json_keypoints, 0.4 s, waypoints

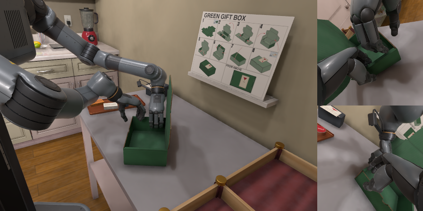R 462 159 88, 8 7 -99, 91 40 10, 40, tips 17 19 124, 26 75 125, 6 75 125, -15 75 121. L 559 181 48, 2 6 -100, -2 100 6, 26, tips 16 -25 124, 25 -67 125, 6 -68 124, -14 -68 120. Base. Camera 559 -601 529, 2 89 -45, 100 0 4
{"right": {"points": [451.7, 151.1, 207.7, 434.2, 146.9, 85.3, 488.9, 171.0, 91.4], "thumb": [16.5, 18.5, 123.7], "index": [26.1, 75.2, 124.8], "middle": [5.6, 75.0, 124.7], "ring": [-15.1, 74.9, 121.0]}, "left": {"points": [556.3, 174.1, 167.6, 558.7, 204.1, 49.3, 559.4, 158.6, 46.5], "thumb": [16.5, -25.4, 124.0], "index": [25.4, -67.5, 124.7], "middle": [5.6, -67.6, 124.2], "ring": [-14.5, -67.9, 120.5]}, "base": [0.0, 0.0, 0.000]}

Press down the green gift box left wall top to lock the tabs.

{"right": {"points": [457.1, 149.2, 206.5, 434.4, 140.1, 85.0, 491.1, 164.7, 88.4], "thumb": [16.6, 18.4, 124.0], "index": [26.0, 79.4, 126.0], "middle": [5.6, 74.5, 124.8], "ring": [-15.1, 74.5, 120.9]}, "left": {"points": [555.7, 177.9, 183.9, 558.8, 211.1, 65.2, 559.7, 154.1, 63.0], "thumb": [16.5, -17.4, 123.0], "index": [26.4, -76.0, 124.7], "middle": [5.6, -75.6, 124.2], "ring": [-15.0, -75.9, 121.0]}}
